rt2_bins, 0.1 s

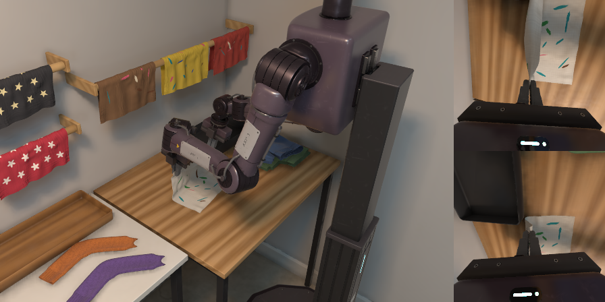R 516 -100 903, 21 13 -97, -98 -1 -21, 2. L 508 114 922, 21 -12 -97, -98 -1 -21, 3. Base. Camera -330 1049 1822, 47 -70 -54, -82 -57 3

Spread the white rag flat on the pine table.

0 122 129 126 128 126 129 255 121 129 126 129 126 128 242 128 128 128
